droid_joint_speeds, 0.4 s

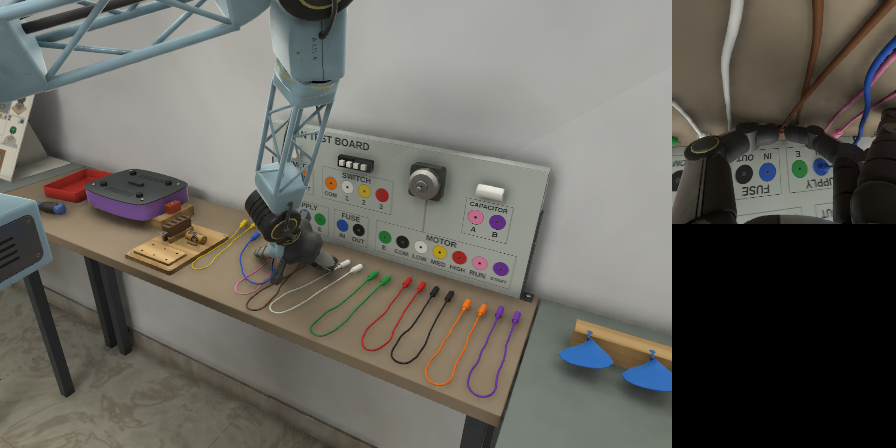R joints 49 69 28 114 -6 -31 -121, 727 -213 8, 66 1 -75, 11 99 11, 5, tips 0 -18 157, 30 124 158, 0 11 160, -30 123 159. Torso joints 644. Camera -171 -590 601, 84 29 -45, 34 -94 2

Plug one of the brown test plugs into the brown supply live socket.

[0.04, -0.14, 0.02, 0.14, 0.02, 0.00, 0.02, 1.00, 0.000, 0.009, -0.003, 0.000, -0.010, 0.008, 0.000, -0.010, -0.004, 0.000, -0.018, 0.014, 0.005]
